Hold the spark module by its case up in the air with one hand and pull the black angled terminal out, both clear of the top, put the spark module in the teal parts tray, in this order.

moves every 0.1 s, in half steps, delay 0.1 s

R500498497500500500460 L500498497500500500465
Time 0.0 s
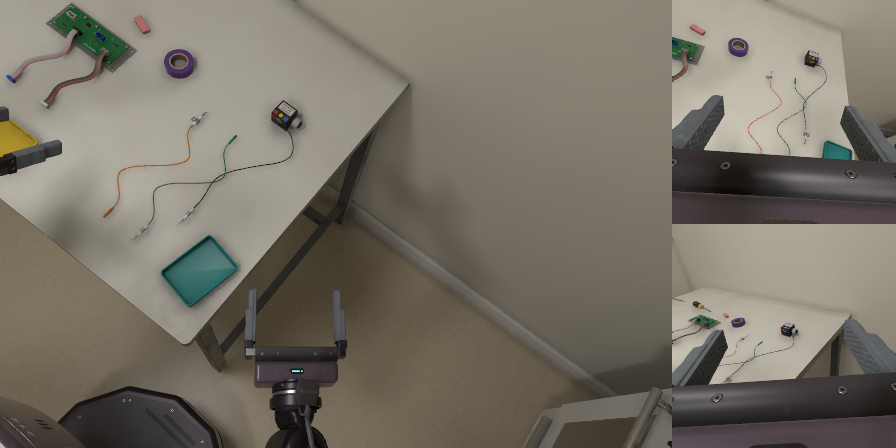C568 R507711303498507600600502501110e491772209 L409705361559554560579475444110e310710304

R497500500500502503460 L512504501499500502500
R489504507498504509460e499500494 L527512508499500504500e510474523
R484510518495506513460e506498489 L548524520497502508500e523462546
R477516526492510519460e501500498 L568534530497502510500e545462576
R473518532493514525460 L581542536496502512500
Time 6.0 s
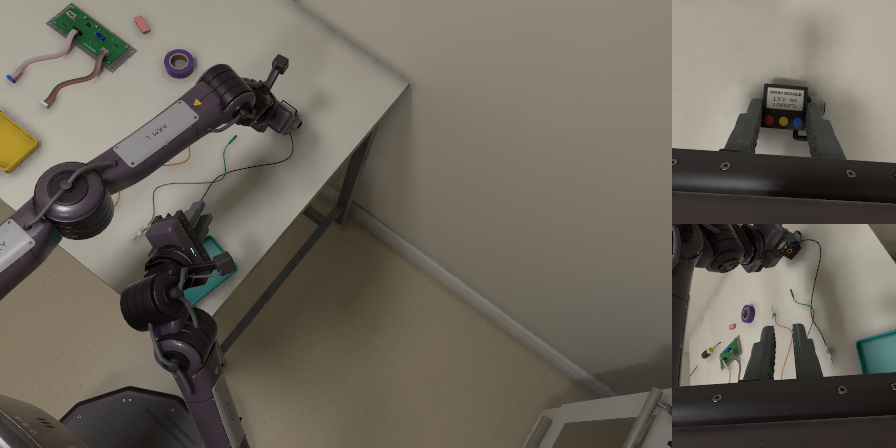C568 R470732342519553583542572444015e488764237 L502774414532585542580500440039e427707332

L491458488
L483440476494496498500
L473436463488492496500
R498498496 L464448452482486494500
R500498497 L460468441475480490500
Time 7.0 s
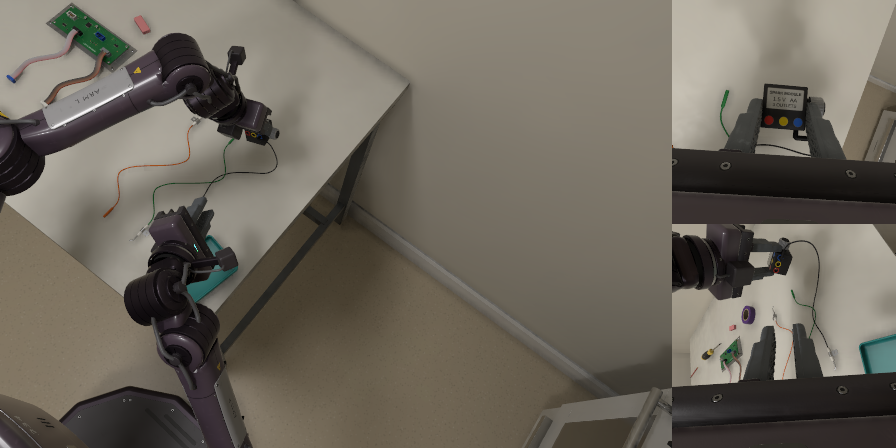C568 R470734345519553583541572445015e489764238 L488756394534591523590475466039e400702347

R507520531e508492503 L463486440470478489500e451486510
R508520532e511488506 L464486439469478491500e450486509
R508520529e511488509 L463486440471478492500e449488506
R507516526502498501500e508490509 L466484443472480491500e448488505
R507514521e504494508 L468486447473482492500e450488502
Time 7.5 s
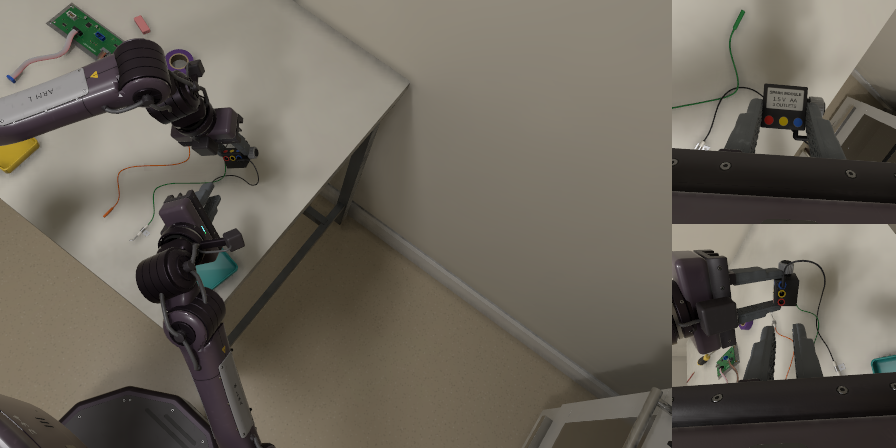C568 R472740354519553583542572445015e492761239 L478753379540591507592460494039e384699350

R505508514e502496507 L476488459479486494500e463490499
R501506508e501496506 L485492470485490496500e477494500
R500502503e499498504 L494496482
Re499498502 L498498493498498499500
hold
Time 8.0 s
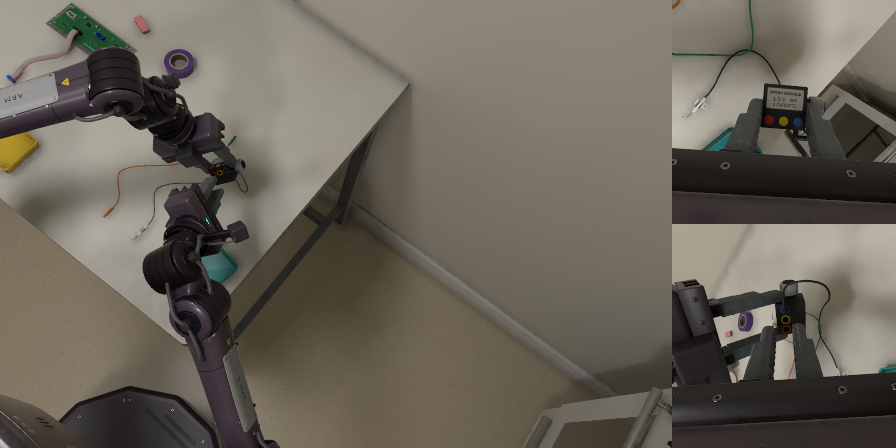C568 R473742358518552583542573445015e493759241 L474751371544590498589456508039e374697349

hold
hold
hold
hold
hold
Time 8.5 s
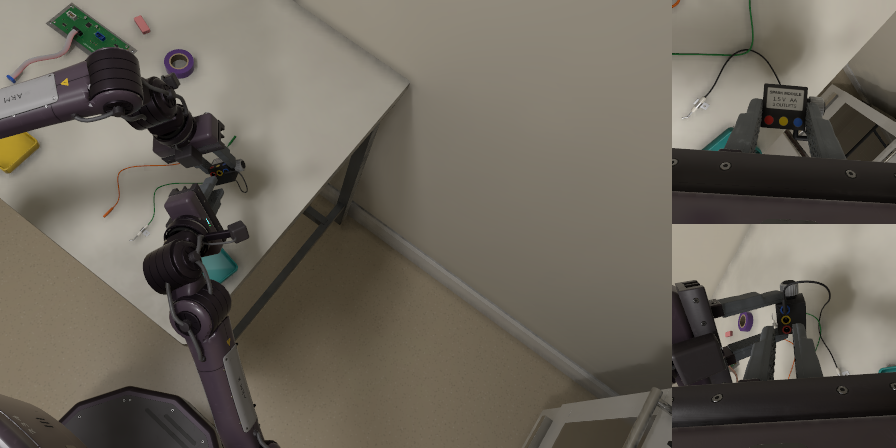C568 R473742358518552583542573445015e493759240 L474751371544590498589456508039e373697349

hold
R501508511
R506518525
R508520529502502501500
R507516526
R507514521
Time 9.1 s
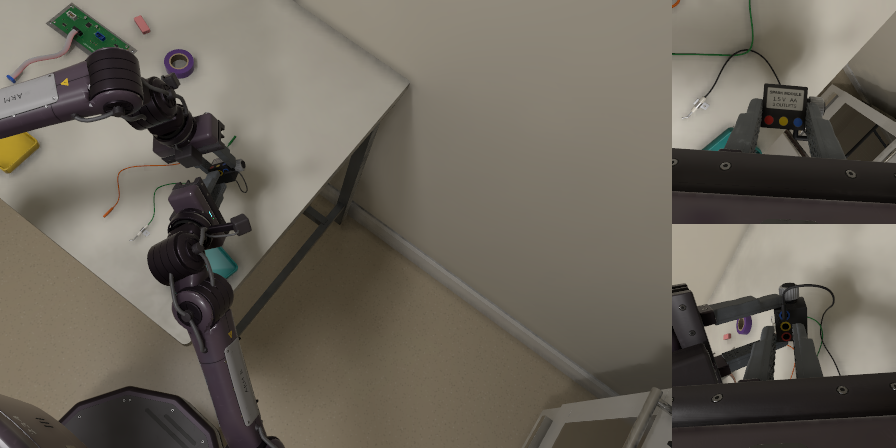C568 R474746362518552583541573445015e494758242 L474751371544590498589456508039e373697349

R505510517
L500496497
R500500500
hold
R501498498501500498484
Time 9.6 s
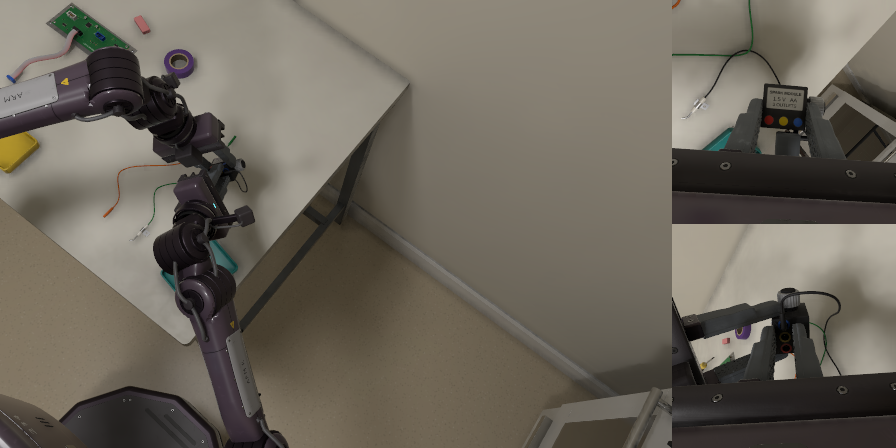C568 R475748367519552583541573445015e494756244 L474751372544590498589456508039e373697349

hold
R501498496
hold
hold
L500498497500500500500
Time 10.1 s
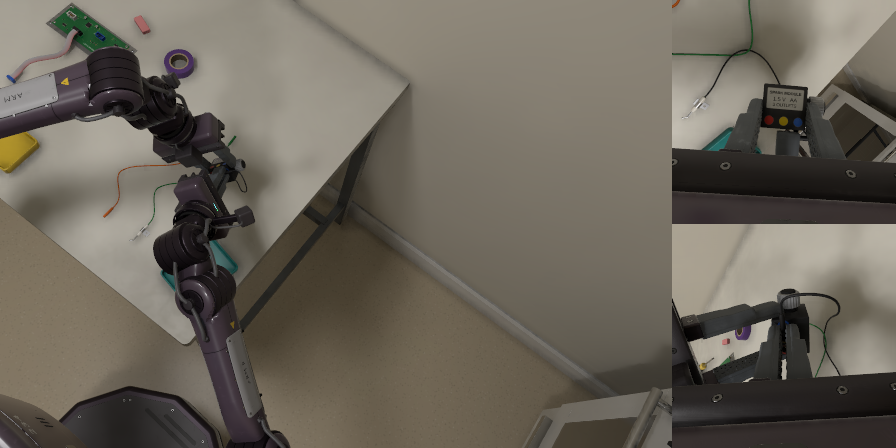C568 R475748367519552584541573446003e495756244 L474751371544590498589456508039e373697349

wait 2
R497492488
R495488481
R494484475
R492482471
R494484472
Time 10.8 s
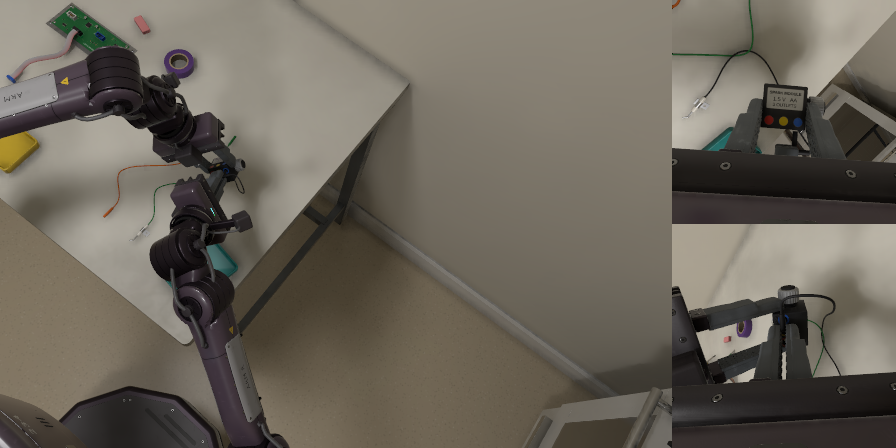C568 R474746363519551584541573446003e495757243 L474751372544590498589456508039e373697349

R497484475
R498488483
hold
hold
hold
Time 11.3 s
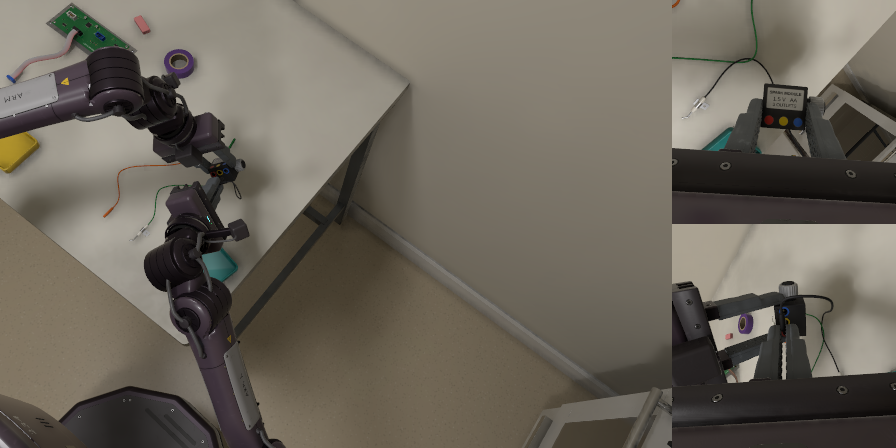C568 R473744359519552584541573446003e495758241 L474751371544590498589456508039e374697349

R508510509497496498500 L499492512e508486499
R520520520492494494500 L498484532e514476498
R531534535487490490500 L498474554e527476498
R541544548484486485500 L498470570e534468496
R548550555482484481500 L498468574e542458492
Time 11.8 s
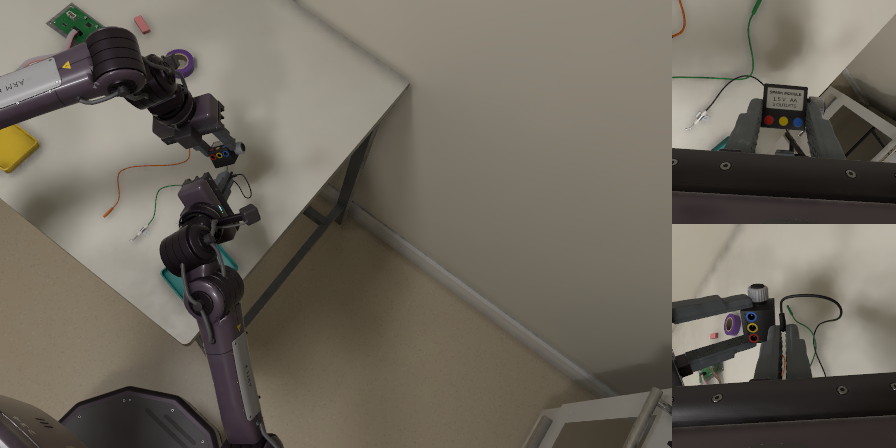C568 R478750366517557580549566443003e493757243 L473747381544590498589456508039e376693349

R550550557482484481500 L496466570e549458490
R550552557481484482500 L496472553e546470490
R549552554481486482500 L498480534e537480491
R538548542485488483500 L498490516e522490494
R528542529490490487500
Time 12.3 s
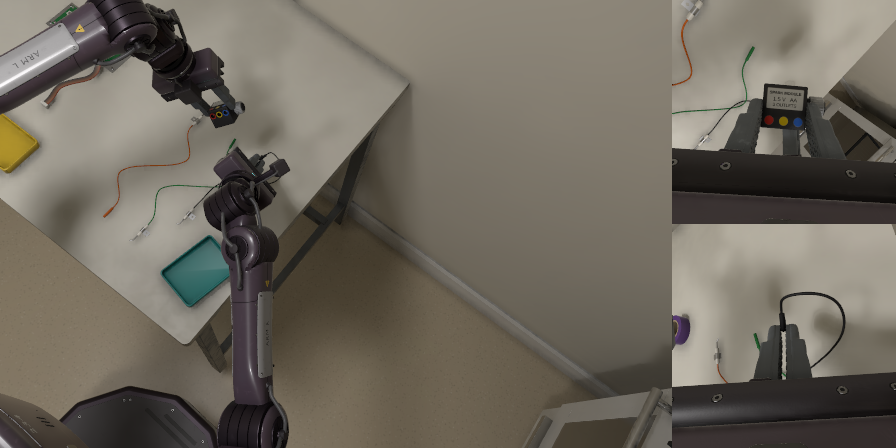C568 R491765383517568572567545441003e493746255 L473741396544590498589456508039e385684347

R520538516493494492500
R512536507
R506532502498500499500
R501528498498500499513
R500514497
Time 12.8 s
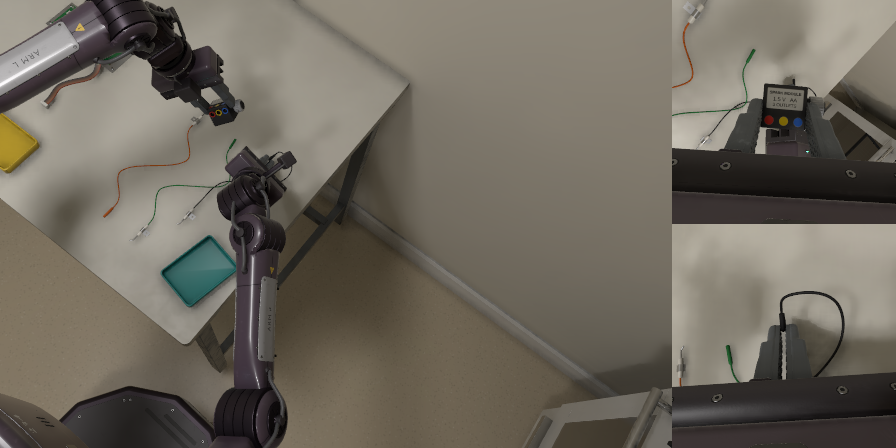C568 R495776387518570569572539442003e492741259 L472741396544590498589456508039e386683347

hold
R499498494
hold
hold
hold
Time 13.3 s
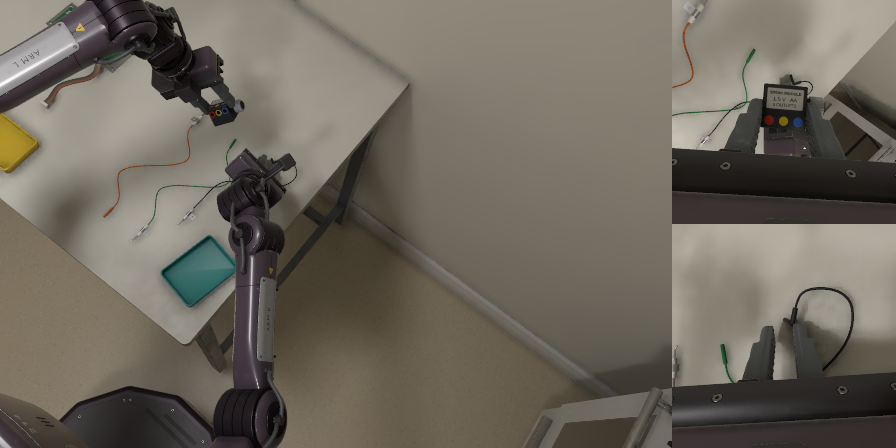C568 R495777387518570569572539442016e492741259 L472741396544590498589456508039e386683347

Re505486507
Re515470510
Re521460512
Re519458512
Re515458514
